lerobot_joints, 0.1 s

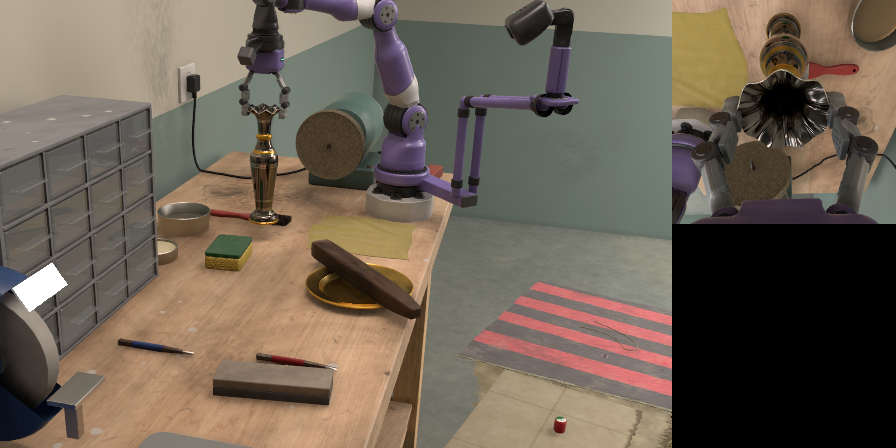R joints -2 16 72 0 92 135, 336 10 249, 0 0 -100, 72 -69 0, 59. Camera 985 1303 555, -50 -79 -34, -85 52 4
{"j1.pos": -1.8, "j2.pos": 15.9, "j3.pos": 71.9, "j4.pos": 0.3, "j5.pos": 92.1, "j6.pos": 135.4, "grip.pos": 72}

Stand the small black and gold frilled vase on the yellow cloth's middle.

{"j1.pos": -2.4, "j2.pos": 14.9, "j3.pos": 73.2, "j4.pos": 0.6, "j5.pos": 91.7, "j6.pos": 135.5, "grip.pos": 60}
